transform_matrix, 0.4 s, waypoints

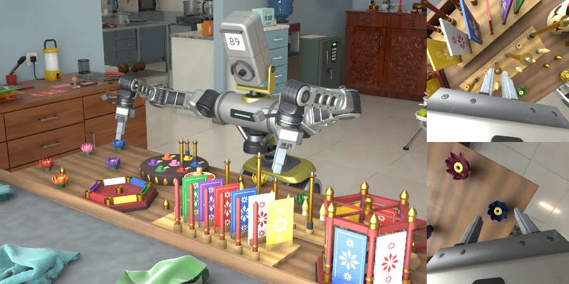R 327 -452 66, 14 -15 -98, -73 -68 0, 70. L 489 440 174, 14 -15 -98, -73 -68 0, 17. Base. Camera 1665 1307 680, -70 -66 -29, -68 73 -1
right matrix: 0.668 -0.730 0.142 0.327 -0.715 -0.683 -0.149 -0.452 0.206 -0.002 -0.978 0.066; gripper: 0.070
left matrix: 0.666 -0.732 0.145 0.489 -0.716 -0.682 -0.149 0.440 0.208 -0.004 -0.978 0.174; gripper: 0.017
base: 0.000 0.000 0.000

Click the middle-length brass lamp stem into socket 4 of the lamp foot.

right matrix: 0.670 -0.729 0.142 0.327 -0.713 -0.685 -0.148 -0.453 0.205 -0.002 -0.979 0.066
left matrix: 0.666 -0.732 0.145 0.493 -0.717 -0.681 -0.149 0.436 0.208 -0.005 -0.978 0.151
